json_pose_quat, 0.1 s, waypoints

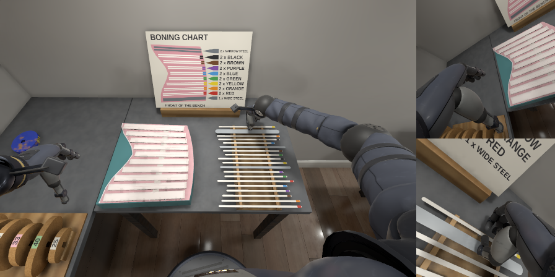R 646 -320 791, -10 2 -99, 97 -22 -10, 3, tips 17 32 105, 19 56 107, 6 43 74, -10 40 65, -21 39 59. L 401 268 1033, 0 0 -100, -100 0 0, 96, tips 15 12 123, 21 -106 124, 4 -106 125, -13 -107 122, -28 -104 102. Base. Head -13 53. Camera 122 -16 1469, 58 -13 -80, -22 -98 0
{"right": {"position": [0.646, -0.320, 0.791], "rotation": [0.039, -0.782, -0.622, 0.031], "gripper": 0.003, "thumb": [0.017, 0.032, 0.105], "index": [0.019, 0.056, 0.107], "middle": [0.006, 0.043, 0.074], "ring": [-0.010, 0.040, 0.065], "little": [-0.021, 0.039, 0.059]}, "left": {"position": [0.401, 0.268, 1.033], "rotation": [0.001, 0.707, -0.707, -0.001], "gripper": 0.096, "thumb": [0.015, 0.012, 0.123], "index": [0.021, -0.106, 0.124], "middle": [0.004, -0.106, 0.125], "ring": [-0.013, -0.107, 0.122], "little": [-0.028, -0.104, 0.102]}, "base": [0.000, 0.000, 0.000], "head": [-0.219, 0.932]}

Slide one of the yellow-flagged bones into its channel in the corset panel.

{"right": {"position": [0.646, -0.320, 0.790], "rotation": [0.036, -0.782, -0.622, 0.029], "gripper": 0.001, "thumb": [0.018, 0.034, 0.106], "index": [0.019, 0.057, 0.108], "ring": [-0.010, 0.040, 0.066], "little": [-0.021, 0.038, 0.060]}, "head": [-0.217, 0.931]}
